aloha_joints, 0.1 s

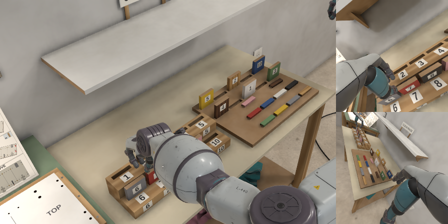R joints 11 62 39 118 88 -88 -19, 508 -531 1081, 0 0 -100, 83 55 0, 119, tips 21 -14 152, 30 130 154, 6 130 155. L joints 89 74 -78 91 75 -40 13, 755 534 897, 2 -1 -100, -99 14 -2, 20, tips 21 -38 153, 29 -78 154, 6 -78 154. Torso joints 472. Base. Camera 98 1066 1824, 53 -55 -64, -75 -66 -7
[1.546, 1.292, -1.355, 1.582, 1.307, -0.705, 0.232, 0.16, 0.021, -0.038, 0.153, 0.029, -0.078, 0.154, 0.006, -0.078, 0.154, 0.186, 1.090, 0.685, 2.052, 1.538, -1.527, -0.338, 1.00, 0.021, -0.014, 0.152, 0.030, 0.130, 0.154, 0.006, 0.130, 0.155, 0.472, 0.000, 0.000, 0.000]

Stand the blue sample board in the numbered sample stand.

[1.586, 1.241, -1.391, 1.674, 1.163, -0.763, 0.429, 0.20, 0.021, -0.036, 0.153, 0.029, -0.080, 0.154, 0.006, -0.081, 0.154, 0.186, 1.090, 0.685, 2.051, 1.538, -1.527, -0.339, 1.00, 0.021, -0.014, 0.152, 0.030, 0.130, 0.154, 0.006, 0.130, 0.155, 0.472, 0.000, 0.000, 0.000]
